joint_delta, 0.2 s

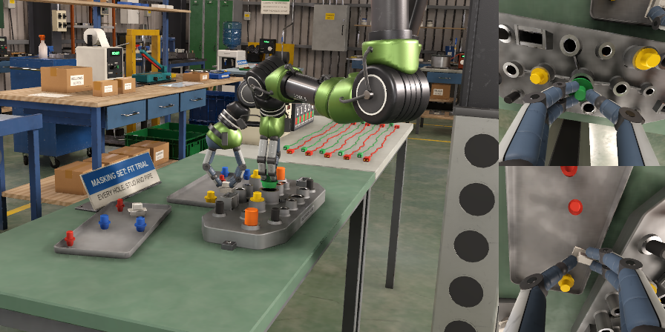R joints -22 3 84 7 -49 168, 505 -44 46, -3 -2 -100, -86 -51 4, 14, tips 0 -15 145, 12 14 146, -12 18 146. L joints -28 -15 111 30 -73 125, 346 30 101, -1 5 -100, 18 -98 -5, 8, tips 0 13 145, 12 -12 146, -12 -11 146. Torso joints 818. Base. Camera -223 1313 430, 43 -88 -22, -90 -44 3

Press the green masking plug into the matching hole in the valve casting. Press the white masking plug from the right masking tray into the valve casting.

R514477573553436413486t500502499i500498499m500496499 L500500500500500500492t500494498i500504499m500506498 B500500500
